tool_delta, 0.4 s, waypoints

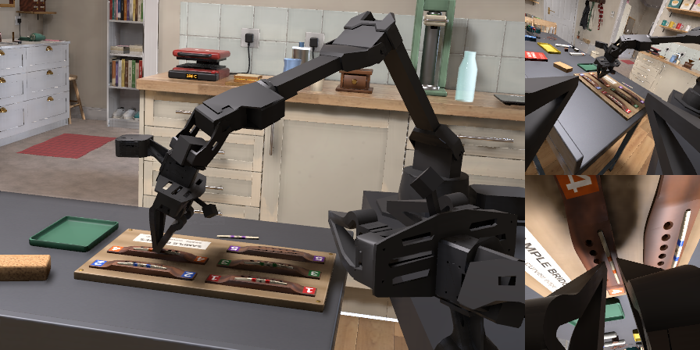R -136 346 944, -36 93 5, -14 0 -99, 11. L 105 177 577, -50 5 86, 86 -4 50, 66. Camera 382, 1 24 97, 100 -6 0

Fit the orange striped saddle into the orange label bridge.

R498499491500501500505 L500500500500500500500
